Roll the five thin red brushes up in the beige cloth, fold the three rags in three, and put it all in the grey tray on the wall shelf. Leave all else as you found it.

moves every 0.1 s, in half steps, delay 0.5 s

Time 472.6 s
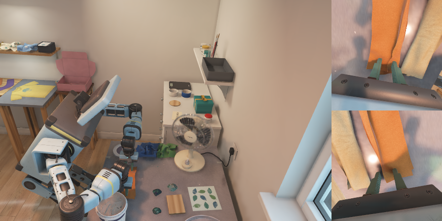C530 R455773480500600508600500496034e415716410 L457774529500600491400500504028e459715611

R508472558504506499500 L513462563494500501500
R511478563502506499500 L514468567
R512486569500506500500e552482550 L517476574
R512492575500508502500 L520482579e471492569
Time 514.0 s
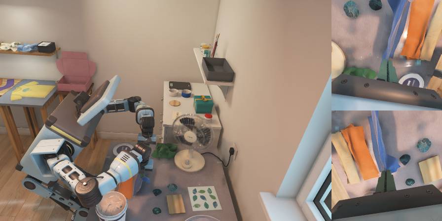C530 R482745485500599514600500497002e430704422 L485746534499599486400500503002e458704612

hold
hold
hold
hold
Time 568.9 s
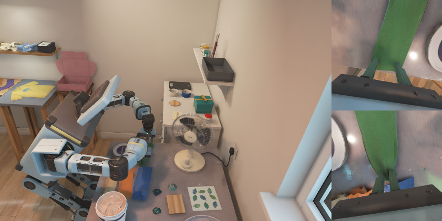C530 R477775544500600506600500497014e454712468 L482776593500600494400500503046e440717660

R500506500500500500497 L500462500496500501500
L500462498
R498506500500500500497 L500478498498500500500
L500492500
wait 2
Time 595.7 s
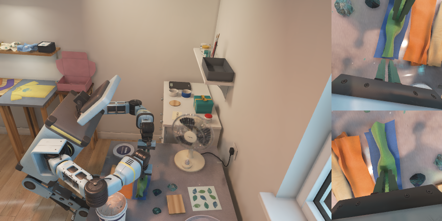C530 R481768502501598518600500496010e436711428 L483761537499595469400500503009e457716625

R500504500
hold
hold
hold
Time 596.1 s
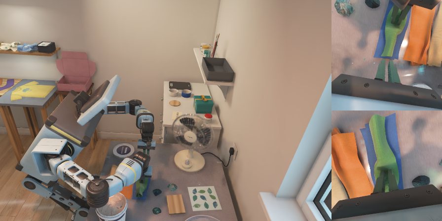C530 R481774502500599516600500497010e437713430 L483761537499595469400500503009e457716625

hold
R499476494506500499500 L499504489498500500500
R498452485511500499500e480480474 L497508479496500499500e503500488
R496456466515500499500e463484458 L495508470496500501500
R495478453516500500500 L495508470496500501500
R497506464515500499500 L497508470496500501500
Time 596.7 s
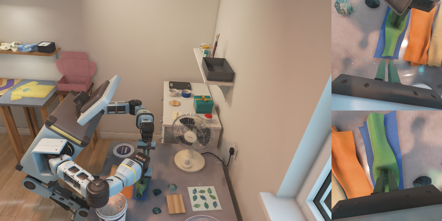C530 R481774502500599516600500497010e437714430 L483761537499595469400500503009e457716625

R498528485508500500500 L499506477496500499500
R500536498504500501500 L501502480
R500532498504500501500 L499502479498500500500
R499508496504500499500 L499502477
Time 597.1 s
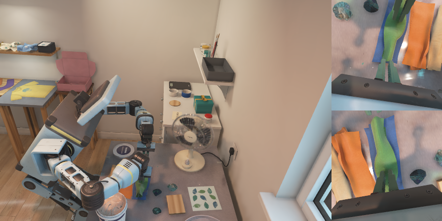C530 R480766496501597526600500497010e430712422 L482762531498594466400500503009e457717621

R498482491504500499500 L498502475
R498470491504500499500 L498502475
R499466487506500499500 L499504471
R498474473506500499500 L500510459498500500500
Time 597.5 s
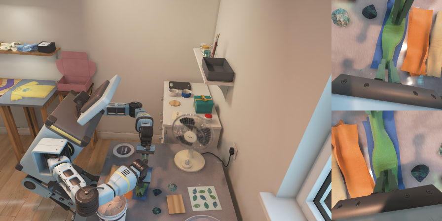C530 R480772494501595530600500497010e428716420 L482763526499594465400500503009e458718618

R497488460508500500500 L498516448496500501500
R497506470 L497522462
R499518487 L499524485
R500524500 L500526500
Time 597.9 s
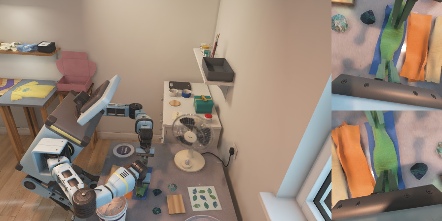C530 R479767492501594534600500497010e425715417 L482764521499593464400500503009e458718613

R500526500 L502526500
R500526500 L500526498
R500524500 L500524498
R500514500 L500516502
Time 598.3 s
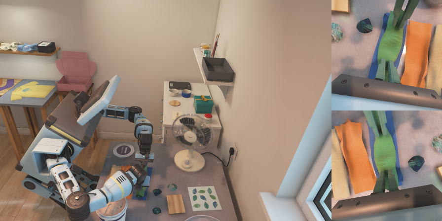C530 R479767486501593538600500497010e421716414 L482768513498593463400499503009e458721606

hold
L500506500
hold
hold
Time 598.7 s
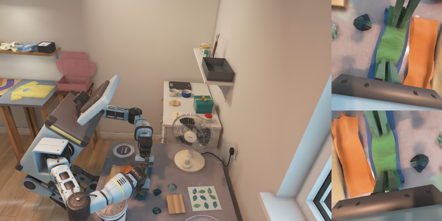C530 R479773486501593538600500497010e421718414 L482773513498593462400500503009e458723606

hold
R499482494498500501500e502484500 L500476508502500500500
R499462487494500501500 L500456518504500499500
R499466477487500501500 L500462533511500499500
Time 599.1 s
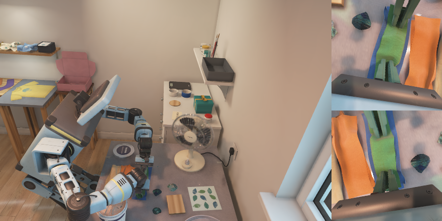C530 R479773486502593538600500497010e421718414 L482774513498593462400500503009e458724606

R499488471481500502500 L500484543515500499500
R499512479485500501500 L502510533512500501500
R500524492492500500500 L502526515508500500500
R499528498494500501500 L500534502506500499500
R500522498 L500526500506500499500
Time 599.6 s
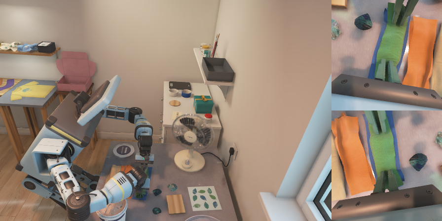C530 R479768484501594535600500497010e421714413 L482769516499594465400500503009e459720608

R499496498496500501500 L501496506
R501468496496500501500 L501466515506500499500
R501460494494500499500 L502468533510500500500
R500468492 L502490544515500499500
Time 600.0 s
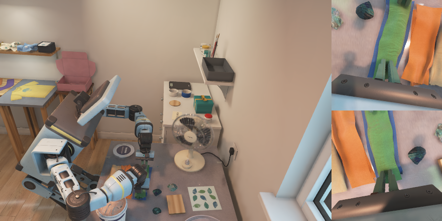C530 R479770481501597526600500497010e422714414 L482771521499596472400500503009e459720609

R500476492498500501500 L502512533513500499500
R499482494 L501524513508500500500
R499486494 L499532504506500501500
R499486494 L500524502504500499500
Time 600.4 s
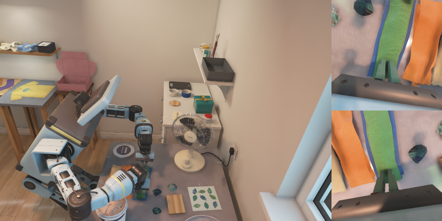C530 R479768480500597522600500497010e422713415 L482769523499597477400500503009e459717610

R499478494e494486499 L496486507e501484506
R500472490 L493452513498500501500e500468518
R503472488 L485438519496500501500
R505476489 L475442525
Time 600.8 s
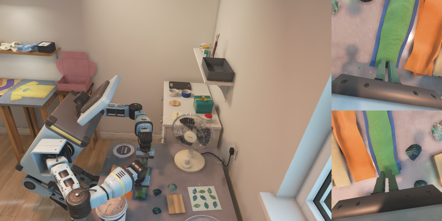C530 R479763478500598521600500497010e422711414 L482772529499599484400500503009e459718610

R507476489 L470446528498500500500
R505478489 L473452526498500501500
R504486493 L484470517
hold
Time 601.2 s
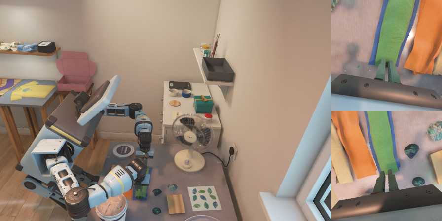C530 R479758476500598521600500497010e421709414 L481767531499599485400500503009e458713614

hold
hold
R502526509492500500524 L514522485504500499525
R503550519485500501500 L530542470511500499500
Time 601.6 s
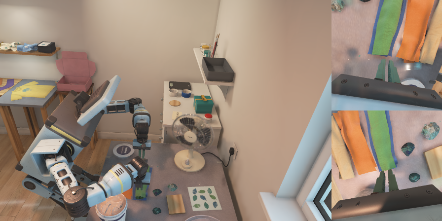C530 R480753474500598521600500497010e420707413 L476756537500598483400500503009e457709621

R505558520484500500500 L535552465513500499500
R506550516484500500500 L530548470513500499500
R502542515488500499500 L517542480508500500500
R501538511 L511534488504500499500
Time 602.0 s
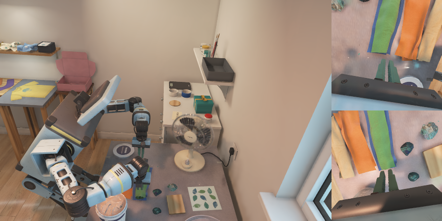C530 R480754474500598520600500496012e421708414 L476756537499599483400500503009e458709619

R501530504498500500500e507506506 L507530496502500499500
R500526500e503502503 L503526497
R500520502498500500500 L499520498
R500518502 L500516500
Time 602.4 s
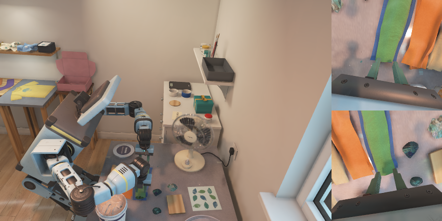C530 R481765478500600508600500496034e427710419 L482766530499600492400499503034e459713607

R500516500 L500516500
R500512498 L500514500
R500508500 L498510500
R500506500
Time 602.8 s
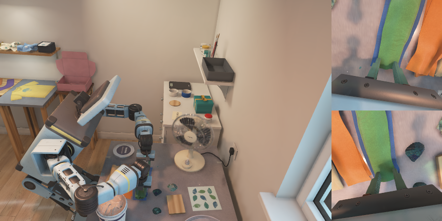C530 R481771479500600506600500496034e428711420 L483773529500600494400500503034e459715605

hold
L500504500
R500506498500500500497 L500504500502500500497
L500504500501500502496
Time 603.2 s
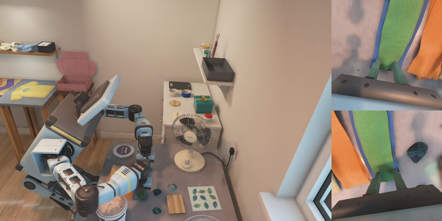C530 R481774479500600506600500496034e428712420 L483775529500600494400500503034e459717605

R500506498500500500497 L500504500500500502500
L500504500500500500497
R500504498500500500497 L500504500500500500500
L500504500500500500497
R502504499500500500497
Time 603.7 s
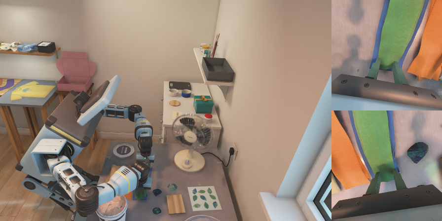C530 R481774479500600506600500496031e428712420 L483775529500600494400500503031e459717604

L500504500500500502497
R502506500500498500497
L498506500500500500497
R500504498500500500497
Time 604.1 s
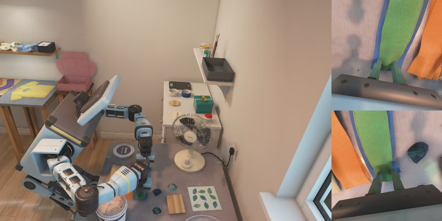C530 R481774479500600506600500496026e428712420 L483775529500600494400500503025e459717605

L500506500501500502497
R502506499500500500497 L500506500501500502500
L498506500500500500497
L498506500500500500500
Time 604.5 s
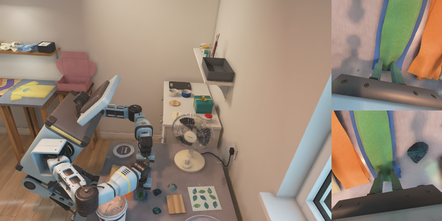C530 R481774479500600506600500497021e429712420 L483775529500600494400500503021e459717605

L500506500500500502497
hold
hold
hold
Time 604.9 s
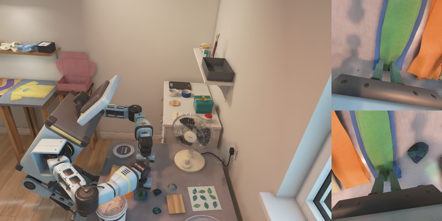C530 R481774479500600506600500497017e429712420 L483775529500600494400500503017e459717605

R500504498 L498504501
R500500498 L498502501
R500498498500502500497 L500500500502500500497
R502498500500500500496 L500498500502500500496
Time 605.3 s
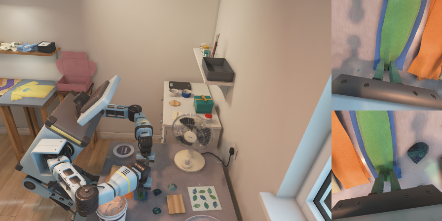C530 R481774479500600506600500497017e429712420 L483775529500600493400500503015e459717605

R502498500 L498498500
R500498500 L500498500500500502497
L500498500
R500498500500502500497 L500500500500500500500
R500500500500502500496
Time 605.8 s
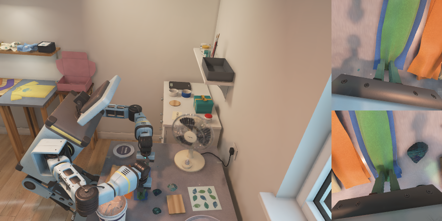C530 R481773479500600506600500497014e428712420 L483774529500600494400500503011e459716605

R500502500500500500500
L500500500500500500496
R500500500 L500498500
R500492500 L500492500
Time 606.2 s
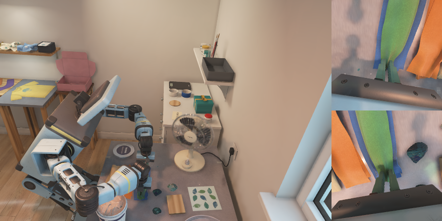C530 R481773479500600506600500496012e428712420 L483774529499600494400500503009e459716605

R500484500 L500484500
R500480500500500500497 L500480500
R500480500 L500478500
R502480500 L500478500
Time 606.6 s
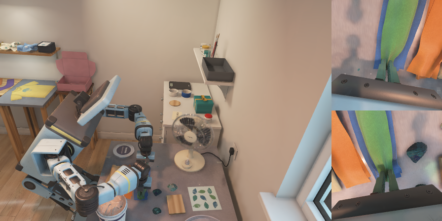C530 R481773479500600506600500496011e428712420 L483774529500600494400500503007e459716605

R502480500 L500480500
R500486500 L500488500
R500496500500500500508
hold
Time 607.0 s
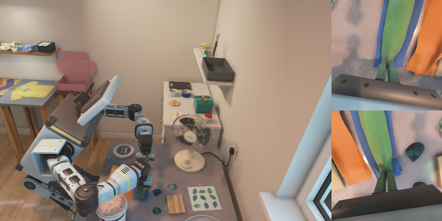C530 R481769479500600506600500497006e428711420 L483770529500600494400500503007e459714605

hold
hold
hold
R503488528502500499505 L503488528498500500500
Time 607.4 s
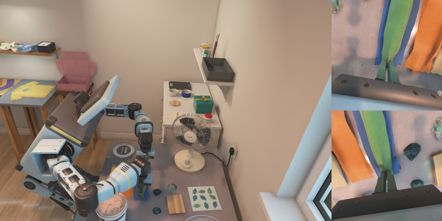C530 R481766479500600506600500497006e428710420 L483767529499600494400500503007e459713605

R505478555504500499500 L507478553496500501500
R507474570506500499500e534484537 L509474570494500501500
R509476572506500499500 L507478572494500501500
R510480575 L508482574
R509482580504500501500 L511488581498500500500e483490576
R510484585 L512494585498500500500
R511486587502500499500 L511496587498500501500
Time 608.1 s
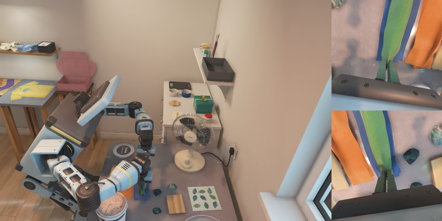C530 R482763487500600508600500497005e433708424 L484764536499600492400500503007e458711615

R511488589502500499500 L511498587
R511488589 L513496588
R511488587502500499500e530486571 L511496587498500500500
R511486587502500499500 L511496587
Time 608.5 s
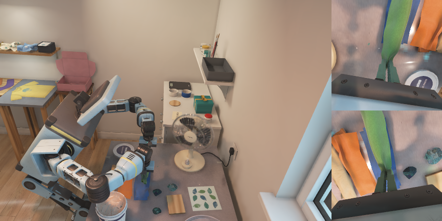C530 R484759503500599511600501497005e441706435 L486761553500599489400500503007e455710631

R511486587 L511496587498500500500
R508490582502500500500 L510498583
R506492551 L508498551
R502496517 L504500517
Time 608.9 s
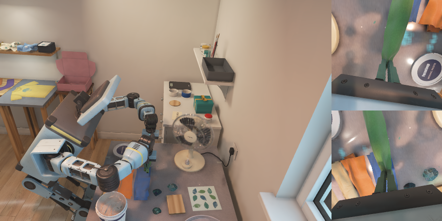C530 R486756522500599512600500497005e448704450 L489760572499599488400500503007e449711646

hold
hold
hold
R501484513502500499500 L499494514496500501537
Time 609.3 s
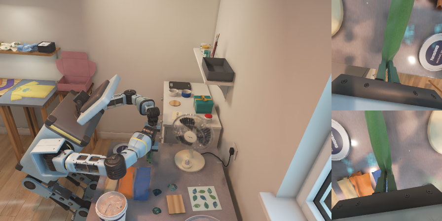C530 R488754540500599513600501497005e452703465 L491759590500599486400500503007e442712656

R501466523504500499500 L497488528492500500500
R501452531 L496480542492500500500
R500450535502500500500 L494474548492500500500
R501444539 L493468554494500501500
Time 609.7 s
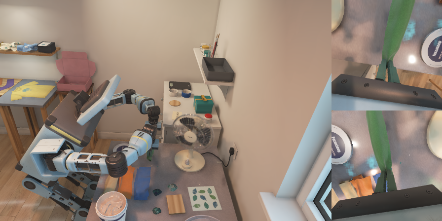C530 R488753541500599514600500497005e452703465 L491759590500599486400500504007e442712656

R501444539 L490464555494500501500
R500440541502500499500 L491464553494500501500
R500440543 L491468551494500501500
R500436543 L491472545494500501500
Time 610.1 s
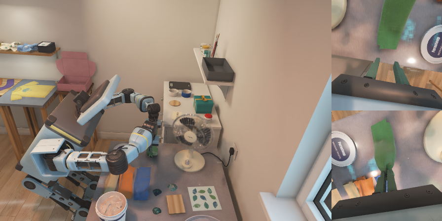C530 R488746546501599516600500497005e453699470 L490756597499598482400500504044e437711663

R499434545 L488476538491500502500
R499432545 L489480534491500502500
R500436543 L491484529492500500500e477494517
R500460527 L494490517e485490511
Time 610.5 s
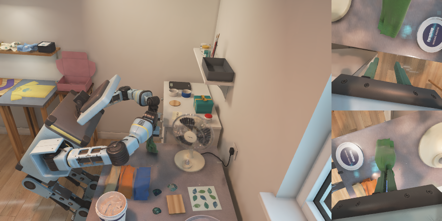C530 R488733554501599517600500497005e452693479 L488749608499597477400500504044e430710670

Le495494503
R502500499
R502500499
hold
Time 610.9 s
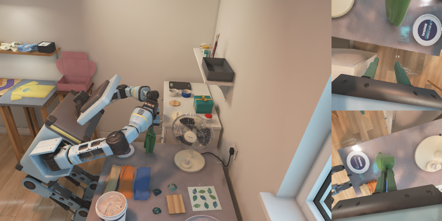C530 R488719564500599517600500497005e449686492 L486744617499596471400500504044e424710674

hold
hold
hold
hold
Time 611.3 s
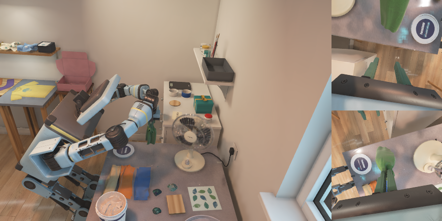C530 R488716566501598517600500497005e448684494 L485743618499595470400500504044e423709675

hold
hold
hold
hold
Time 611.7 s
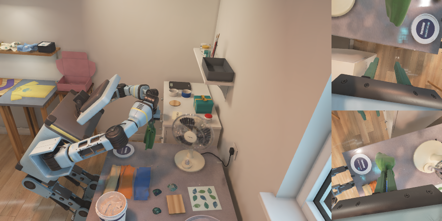C530 R488716566501599517600500497005e448684494 L485743618499595470400500504044e423709675

hold
hold
hold
hold
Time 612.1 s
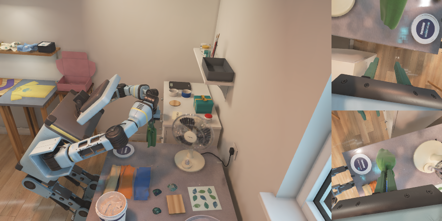C530 R488716566501599517600500497005e448684494 L485743618499595470400500504044e423709675

hold
hold
hold
hold
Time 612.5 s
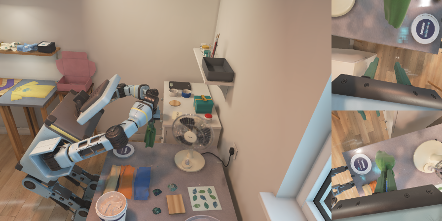C530 R488716566501599517600500497005e448684494 L485743618499595470400500504044e423709675

hold
hold
hold
hold
